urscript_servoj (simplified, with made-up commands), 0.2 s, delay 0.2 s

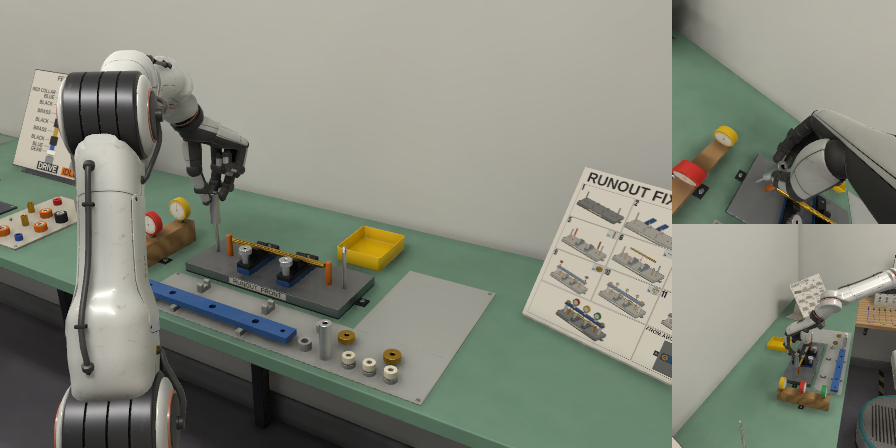R joints -36 21 82 -42 56 34, 660 360 140, 0 1 -100, 100 0 0, 12, tips 22 49 176, 34 82 177, 9 83 178, -14 61 79, -31 60 72. Torso joints 373. Base. Camera -307 -487 651, 79 45 -42, 49 -87 0
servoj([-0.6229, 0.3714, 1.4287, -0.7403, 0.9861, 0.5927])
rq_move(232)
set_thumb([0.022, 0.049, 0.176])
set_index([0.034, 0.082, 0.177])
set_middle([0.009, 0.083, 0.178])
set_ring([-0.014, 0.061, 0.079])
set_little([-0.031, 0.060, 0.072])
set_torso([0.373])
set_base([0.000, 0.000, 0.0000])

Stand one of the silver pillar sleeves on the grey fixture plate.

servoj([-0.6223, 0.3946, 1.5035, -0.7555, 0.8821, 0.6896])
rq_move(255)
set_thumb([0.024, 0.057, 0.174])
set_index([0.033, 0.077, 0.176])
set_middle([0.009, 0.079, 0.176])
set_ring([-0.014, 0.062, 0.079])
set_base([0.000, 0.000, -0.0002])
